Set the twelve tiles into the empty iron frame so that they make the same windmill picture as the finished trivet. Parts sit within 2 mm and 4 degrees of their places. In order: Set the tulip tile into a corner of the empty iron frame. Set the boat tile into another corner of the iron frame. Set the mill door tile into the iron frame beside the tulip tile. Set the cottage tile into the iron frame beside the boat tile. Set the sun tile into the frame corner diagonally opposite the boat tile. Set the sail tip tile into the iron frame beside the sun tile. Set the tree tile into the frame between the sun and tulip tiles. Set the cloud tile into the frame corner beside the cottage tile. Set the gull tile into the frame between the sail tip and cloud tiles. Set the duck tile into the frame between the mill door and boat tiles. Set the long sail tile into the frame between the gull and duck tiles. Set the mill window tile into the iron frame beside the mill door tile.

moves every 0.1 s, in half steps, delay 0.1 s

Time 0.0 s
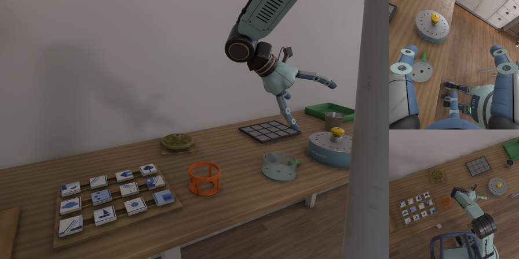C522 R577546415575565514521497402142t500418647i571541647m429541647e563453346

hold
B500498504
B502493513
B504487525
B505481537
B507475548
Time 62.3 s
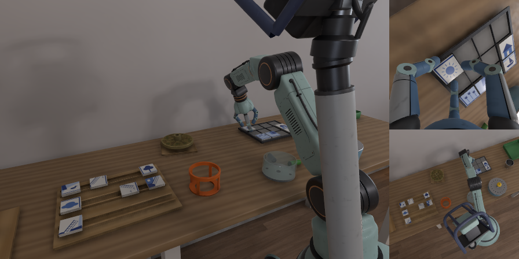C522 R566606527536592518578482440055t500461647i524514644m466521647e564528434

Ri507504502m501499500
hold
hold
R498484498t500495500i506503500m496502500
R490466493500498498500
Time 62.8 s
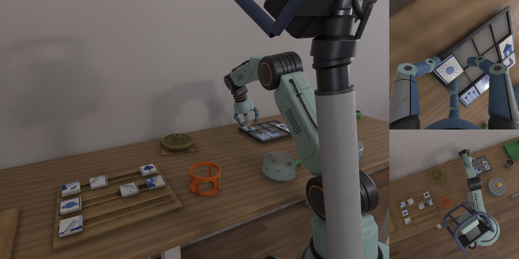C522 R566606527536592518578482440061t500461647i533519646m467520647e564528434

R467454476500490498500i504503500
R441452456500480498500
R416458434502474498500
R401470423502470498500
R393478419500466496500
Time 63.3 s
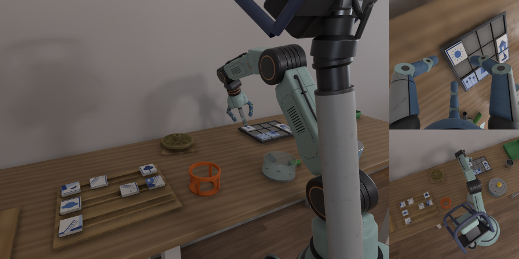C522 R551595516534591525586481452070t500457647i537522646m463522647e561519420

R393484419500466496500
R395488417500468498500
R393490417500468500500
R393492419502468500500
R393492417502466498500
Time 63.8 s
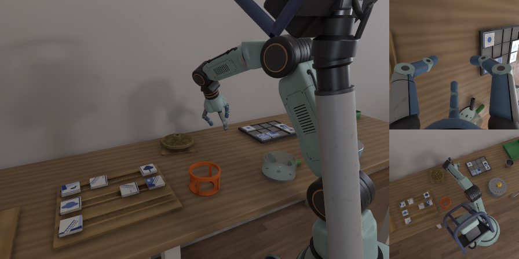C522 R522591494527589536596479481070t500457647i537522646m463522647e558513406

R395494417500466498500
R395496417500468498500
R393498419502468500500
R393498417502466500500
R395498417502466500500
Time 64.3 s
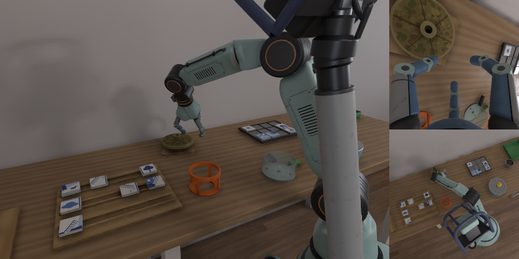C522 R492590472516588546597477511070t500457647i537522646m463522647e553513400

R395500417502466500500
R395502419502468500500
R393502417502468500500
R395502417502466500500
R395504417502466500500
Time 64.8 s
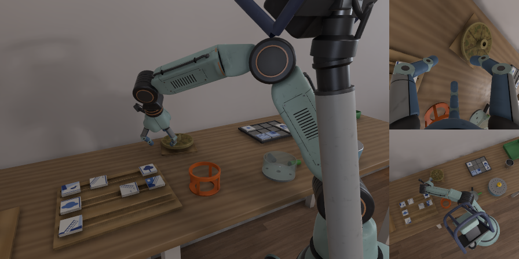C522 R460589447501586551587475542070t500457647i537522646m463522647e542518396

R395506417504466500500
R395508417504466502500
R395510417502466502500
R397514419502468502500
R408520428502472502500
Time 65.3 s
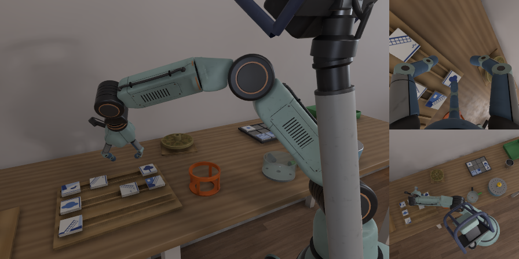C522 R434591427486585551572473564070t500457647i537522646m463522647e527528389

R424526439502474502500
R450530463502484502500
R475532482500492502500
R492520495
R500506500
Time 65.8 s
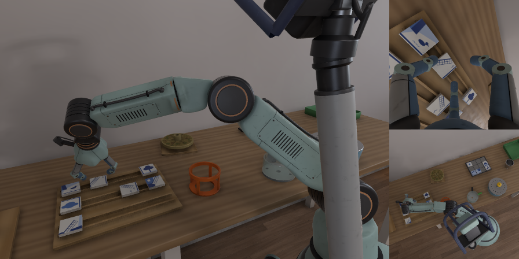C522 R419598415478584550562473574070t500457647i537522646m463522647e519535385

hold
hold
R499518510
R499536518502502500500
R499536514
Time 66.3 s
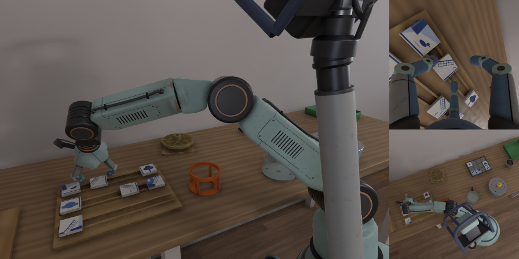C522 R419601417477584550562473574070t500457647i537522646m463522647e519536386

R500526504
R500514500
hold
hold
Rt500506500i495497500m505497500
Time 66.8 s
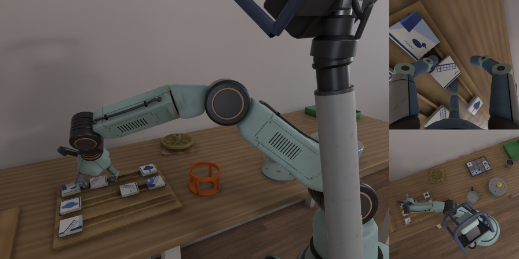C522 R419606418478583550562473573070t500457647i537522646m463522647e518537386

Rt500512500i490494500m511493500
Rt500512500i490494500
Rt500502500i497498500m503498499
Rt500505498i496497498m507494497
Rt500509496i492495496m513490494
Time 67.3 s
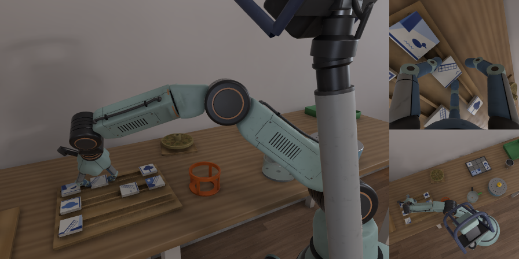C522 R419606418478583550562473573054t500463647i528516646m469520647e518537386

Rt500511496i491495496m512490495
Rt500513496i491495497m513488495
Rt500513497i495497499m511486496
hold
Rt500512497m510485496
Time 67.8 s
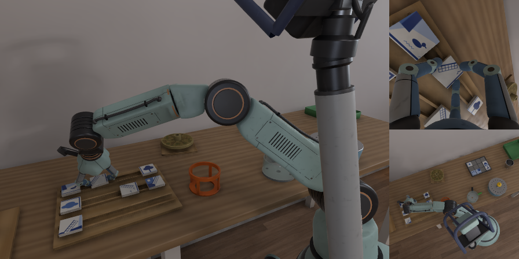C522 R419606418478583550562473573044t500465646i517510642m472521646e518537386

R500498500
R502484500m510484495
R506466504500498500500
R525448520498492498500
R548438537496486498500m510483495
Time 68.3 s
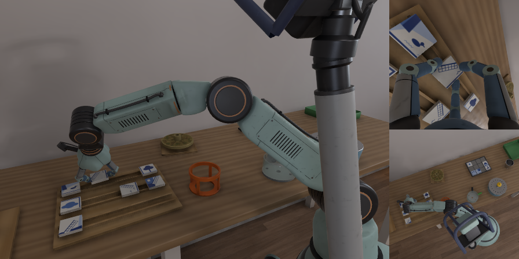C522 R422600420477584549560472575044t500465646i517510642m472521646e522533387

R576444559496478500500
R595458574496472498500
R605470581496470498500
R605478581496468498500
R607484581494468496500
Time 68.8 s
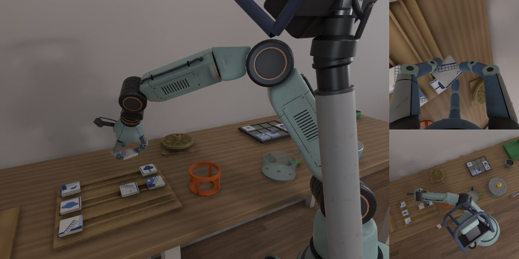C522 R446589439466586539539474589044t500465646i517510642m471520646e549514395

R607488581496470494500
R607490583496468496500m509483495
R607492583496468496500
R607496583498468494500
R607498581498468494500
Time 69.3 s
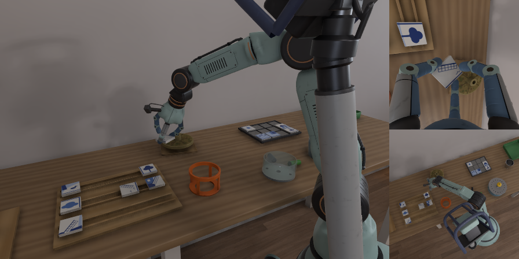C522 R475587460460588526510477597044t500465646i517510642m470519646e566507395

R607498581498468494500
R605500581498468494500
R605502581498468494500
R605504581498468494500
R607506581500466494500
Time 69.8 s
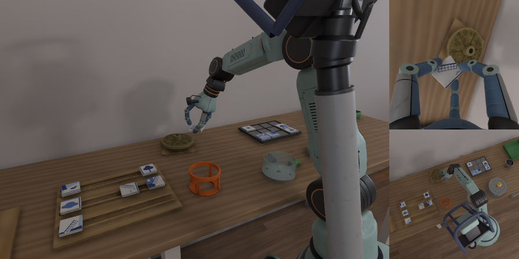C522 R504587481459590511480479596044t500465646i517510642m470519646e568508400

R607508581500466494500
R605508579500468494500
R607508579500468494500
R607510579500468494500
R607512579500468494500
